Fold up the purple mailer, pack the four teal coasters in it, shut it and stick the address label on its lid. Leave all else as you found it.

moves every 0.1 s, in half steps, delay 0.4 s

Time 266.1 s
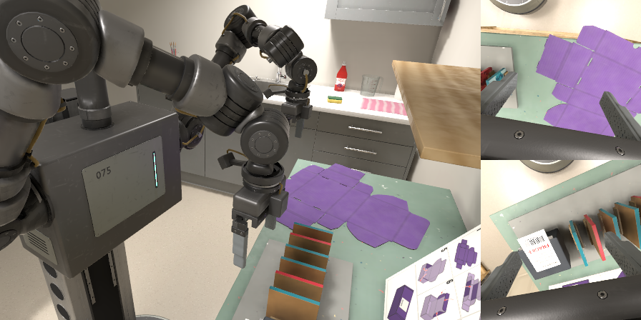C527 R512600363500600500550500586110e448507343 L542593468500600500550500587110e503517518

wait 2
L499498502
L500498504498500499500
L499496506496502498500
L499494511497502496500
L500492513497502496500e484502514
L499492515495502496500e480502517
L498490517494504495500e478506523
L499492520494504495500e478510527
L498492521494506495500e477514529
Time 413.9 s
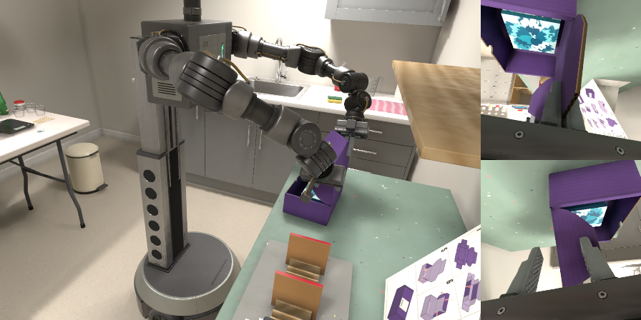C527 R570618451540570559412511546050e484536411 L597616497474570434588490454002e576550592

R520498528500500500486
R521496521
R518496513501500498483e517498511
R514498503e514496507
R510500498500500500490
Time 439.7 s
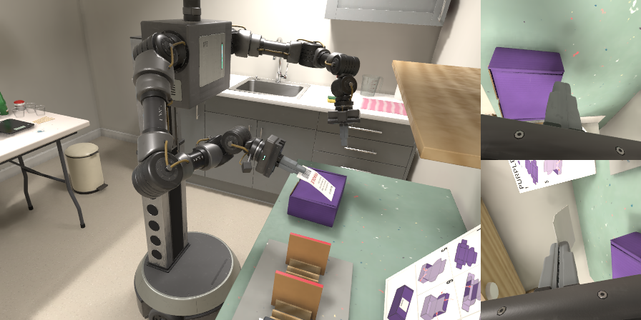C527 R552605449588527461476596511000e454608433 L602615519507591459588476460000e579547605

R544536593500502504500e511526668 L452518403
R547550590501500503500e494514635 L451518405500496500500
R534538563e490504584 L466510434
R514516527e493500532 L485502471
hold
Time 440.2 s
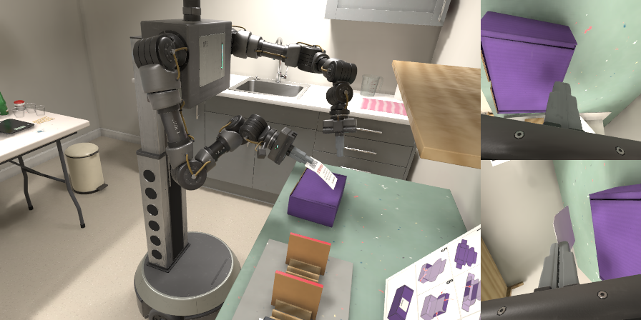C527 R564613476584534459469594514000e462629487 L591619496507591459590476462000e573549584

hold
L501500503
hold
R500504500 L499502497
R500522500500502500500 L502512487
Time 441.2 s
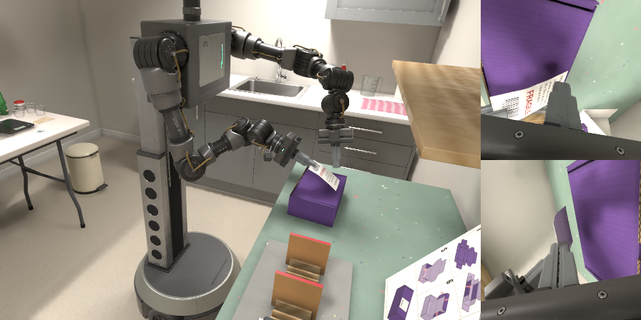C527 R568621484584534458469594515000e460630497 L587623486508591460590476464000e569550574

R491524505 L486530484
R494518504 L487532485
R497510501 L495530493
R500504500500500500515 L498528499
R500500500 L500516500
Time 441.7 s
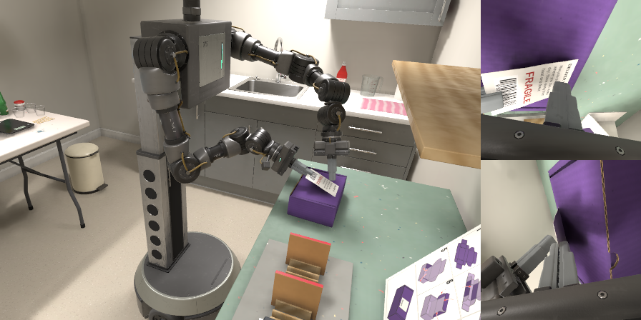C527 R567629485584534458469594515000e455631495 L583631479508591460590476464000e564555566

L500504500
hold
hold
hold
hold
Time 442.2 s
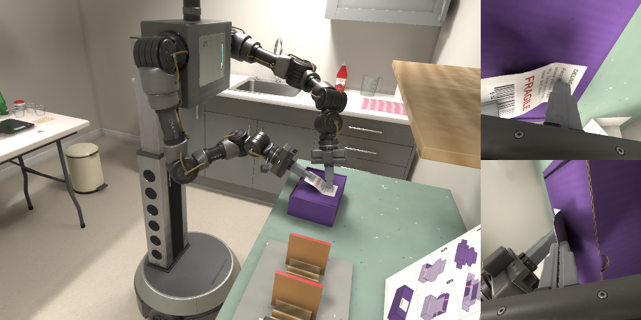C527 R566631485584534458469594514000e454631495 L582637478508591460590476464000e561559564

L500502500500502500500
R497498501
R486494506
R471488510500500500509
R456476503
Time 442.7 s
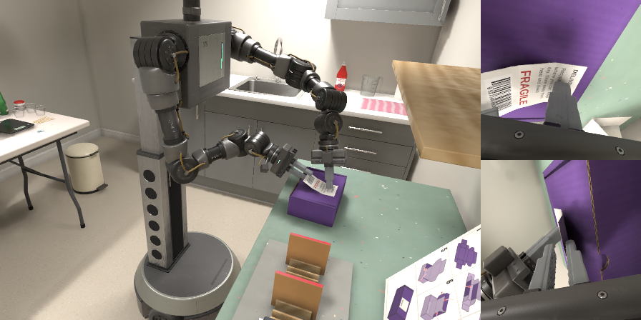C527 R566631485584534458469594514015e454631495 L582637478508591460590476464000e561559564

R449464486500500500517 L499496502
R453458459 L496482503
R462454437500500500509e485502459 L491472505
R466454428e493500450 L478480509
R467454426500502500509e493498454 L472498511
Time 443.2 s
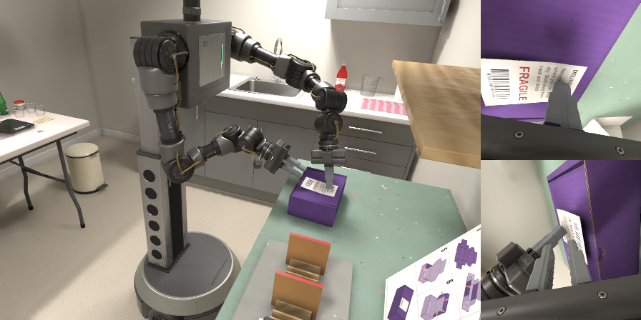C527 R559627486584534458469594514026e450632497 L582637478508591459590476463000e561559564

R466452428 L479520510
R471458437e492498471 L488528505
R484478465e493500488 L496520503
R495494488e496500498 L499502502
Re499502502 L496482503
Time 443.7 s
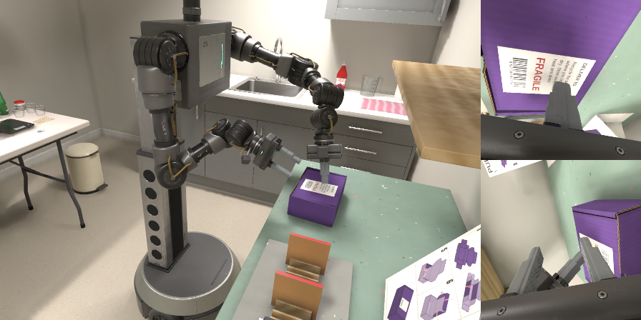C527 R547613467584535458469594515050e445632485 L577635480508591460590476463000e564559568

L491472505
L477480511
L469498514
L477520511
L490530506
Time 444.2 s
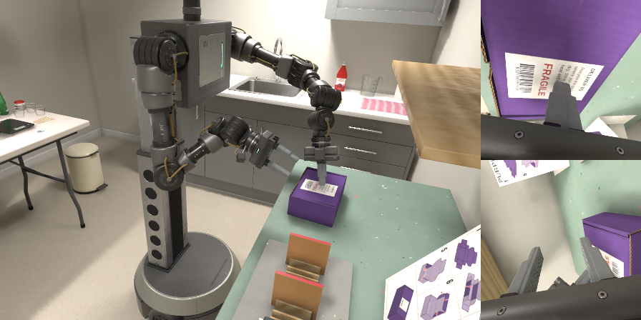C527 R545611462584535458469594515050e444631483 L576635481508591459590476463000e564560569

L499520502
L498500499
L495480502
L487472505
L476482513
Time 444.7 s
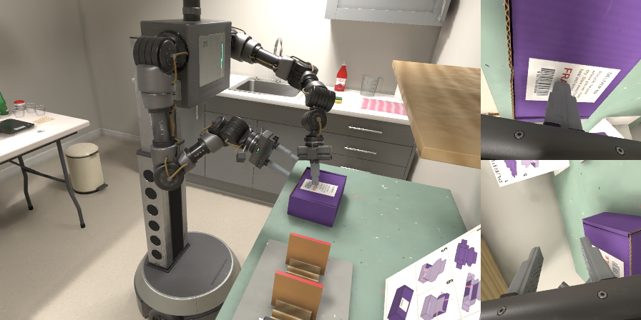C527 R545611462584535458469594515050e444632484 L571637483508591460590476463000e565562571

L471500515e506498510
L479520510e501510507
L491528505
L497520501
hold
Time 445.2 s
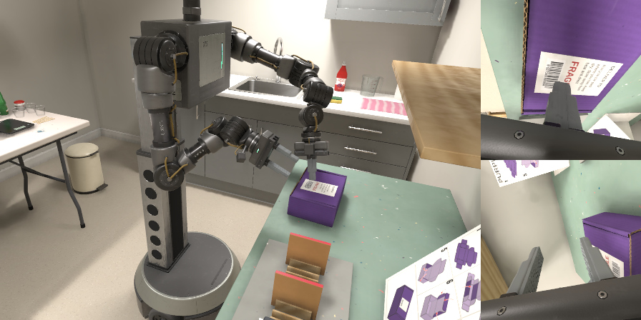C527 R545611462584535458469594515050e444632484 L567634485508591460590476463000e566561573

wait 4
L498502499
hold
hold
L505456513500500500510
L509414531500500500520
L520410559
L526428584500500500530
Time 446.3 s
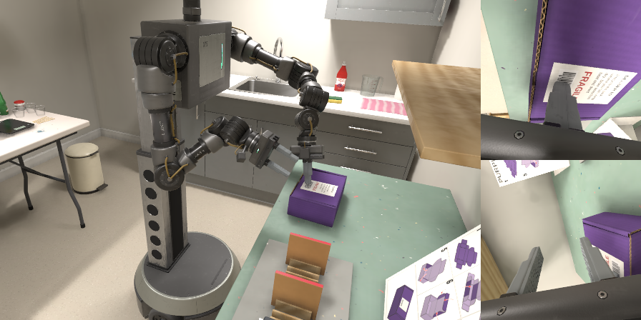C527 R545610462584535458469594515050e444632484 L565638486508591460590476463000e566564574

L532440598e538462595
L534446604500500500526e536440600
L533448605e528438601
L528448598
L517468560
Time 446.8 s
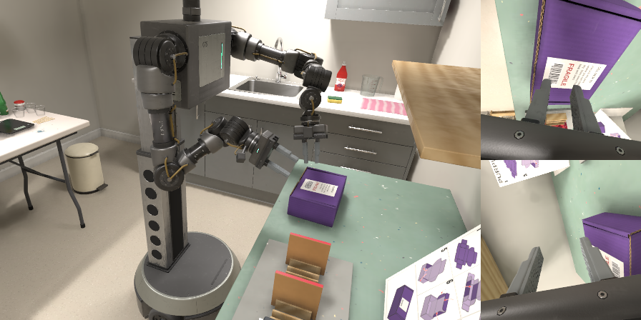C527 R545611462584534458469594515050e444632484 L568621497508591459590475463034e573555585

L507488521
hold
hold
hold
R499500502
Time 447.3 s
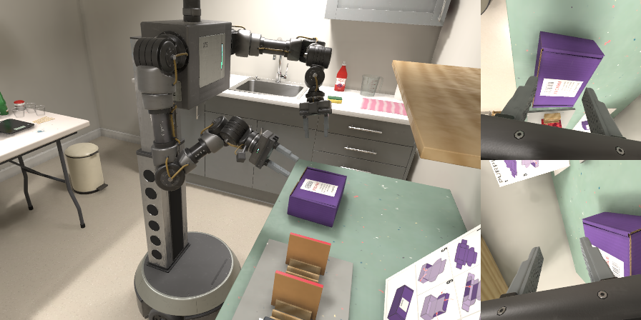C527 R545610462584534458469594515050e445632484 L576608522509591459590475463060e579543609

L500498504
hold
hold
hold
hold
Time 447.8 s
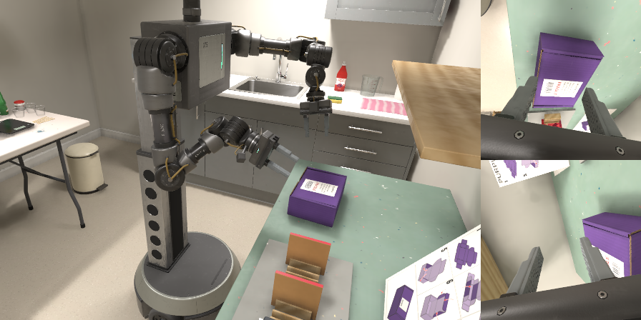C527 R545611462584535458469594515050e445632484 L576608522508591459590475463060e579543610

hold
hold
hold
hold
hold
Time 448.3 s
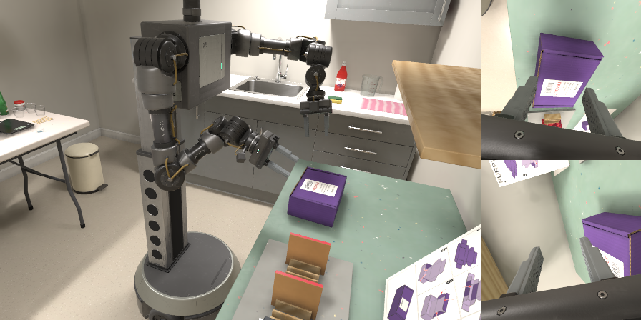C527 R545611462584535458469594515050e445632484 L576608522508591459590475463060e579543610

hold
hold
hold
hold
hold
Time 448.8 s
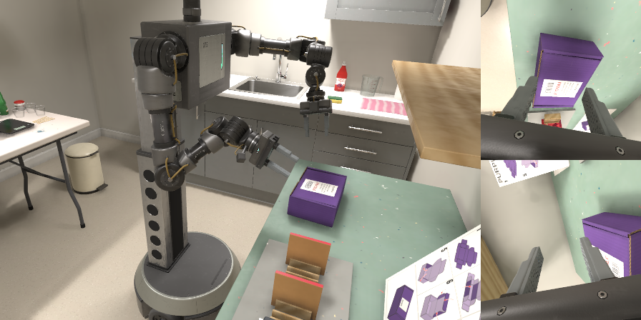C527 R545611462584535458469594515050e445632484 L576608522508591459590475463060e579543610

hold
hold
hold
hold
hold
